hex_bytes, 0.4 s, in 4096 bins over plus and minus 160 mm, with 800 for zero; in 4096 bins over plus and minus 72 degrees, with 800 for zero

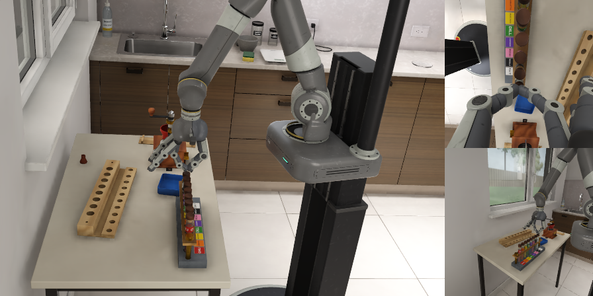R -37 872 1562, 0 100 0, -100 0 -10, 0, tips 0 -10 175, 30 117 164, 0 6 176, -30 116 164. Base. Camera 1059, 4 45 89, 100 -9 0

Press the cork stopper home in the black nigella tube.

88F802800800800800FFF8007DC81580077C85B80082B82780077E854800800800
